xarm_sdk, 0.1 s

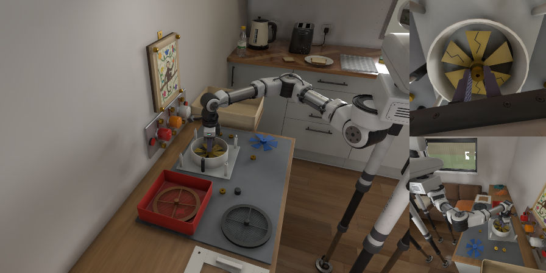R 802 1 74, 0 0 -100, 30 -95 0, 22. Base. Camera 487 916 798, 29 -77 -57, -94 -34 0
arm.set_servo_cartesian([802.4, 1.4, 73.9, 179.9, -0.2, 17.4])
arm.set_gripper_position(171)
base.move(0.0, 0.0, 0.0)

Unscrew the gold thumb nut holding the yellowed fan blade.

arm.set_servo_cartesian([802.4, 1.3, 74.9, 179.9, -0.2, 17.4])
arm.set_gripper_position(287)
base.move(-0.1, -0.1, 0.0)
